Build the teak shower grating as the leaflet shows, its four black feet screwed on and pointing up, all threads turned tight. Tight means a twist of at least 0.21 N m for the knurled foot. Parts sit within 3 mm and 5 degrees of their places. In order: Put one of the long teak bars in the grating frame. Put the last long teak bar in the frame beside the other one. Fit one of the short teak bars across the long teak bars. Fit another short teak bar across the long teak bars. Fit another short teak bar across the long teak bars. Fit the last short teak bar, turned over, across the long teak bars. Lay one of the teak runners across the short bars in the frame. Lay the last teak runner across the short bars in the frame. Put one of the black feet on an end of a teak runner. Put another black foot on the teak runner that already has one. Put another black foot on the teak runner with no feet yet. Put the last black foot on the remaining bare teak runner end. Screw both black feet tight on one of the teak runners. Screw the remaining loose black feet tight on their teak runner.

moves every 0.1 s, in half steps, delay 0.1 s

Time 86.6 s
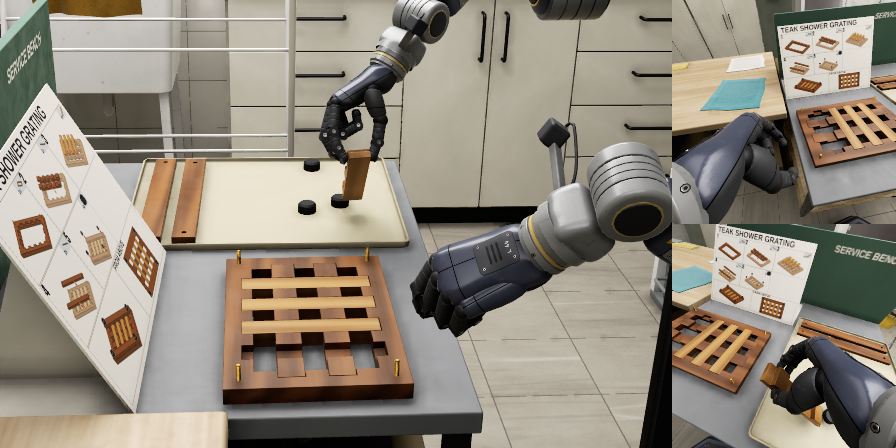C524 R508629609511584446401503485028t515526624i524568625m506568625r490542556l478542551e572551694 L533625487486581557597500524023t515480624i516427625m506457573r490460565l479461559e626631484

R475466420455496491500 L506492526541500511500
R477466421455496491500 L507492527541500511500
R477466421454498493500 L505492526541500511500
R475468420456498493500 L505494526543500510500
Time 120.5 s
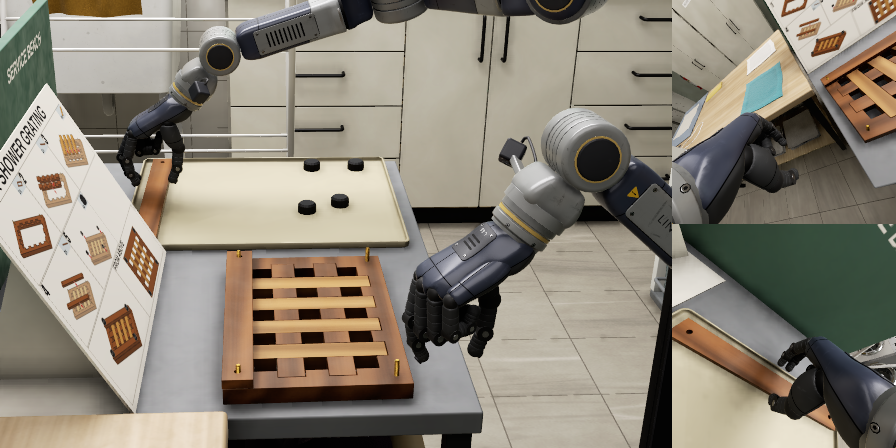C524 R425654646500600500400500492044t516517624i524576626m506577626r490540566l479538559e524579666 L532631475500600500597500524025t514481625i515425626m507456574r490460566l479461560e615631480

hold
hold
R504504498
R506510498
R505516496
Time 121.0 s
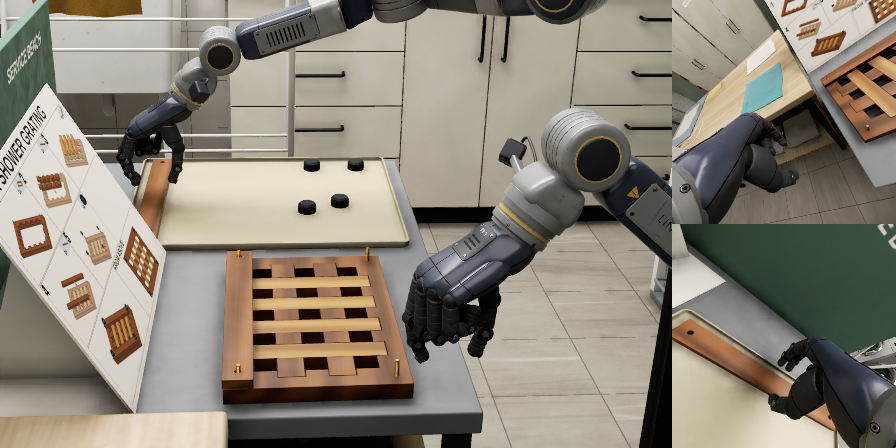C524 R425655645500600500400500492044t516517624i524576626m506577626r490540566l479538559e524580666 L532631475500600500597500524025t514481625i515425626m507456574r490460566l479461560e615631480

R503520497
R504516498
R504508498
R509502501
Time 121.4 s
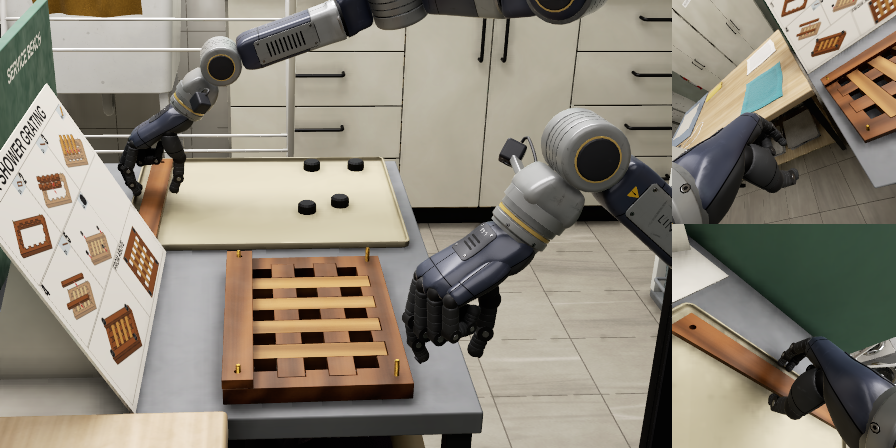C524 R426659645500600500400500492044t516517624i524576626m506577626r490540566l479538559e524582665 L532631475500600500597500524025t514481625i515425626m507456574r490460566l479461560e615631480

R515498500
R520496502
R519498503
R513500501
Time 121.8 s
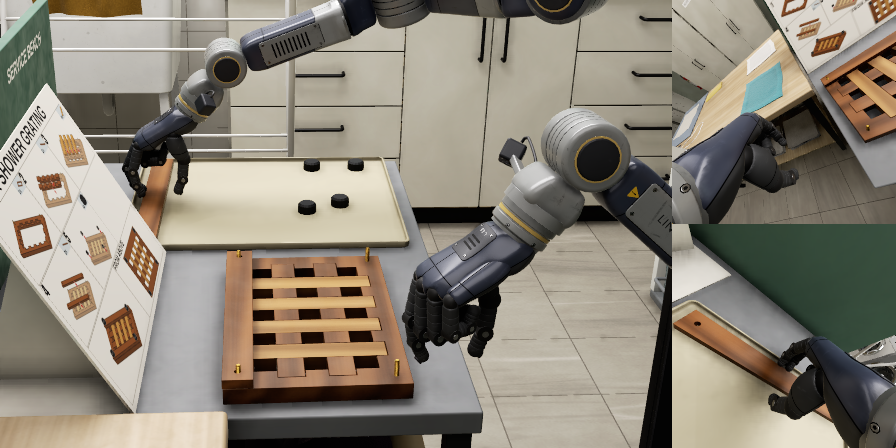C524 R428659645500600500400500492045t516517624i524577626m506577626r490540566l479538559e526581668 L532631475500600500597500524025t514481625i515425626m507456574r490460566l479461560e615631480

Rm501500500
R502498499
R499496498i499500500
hold
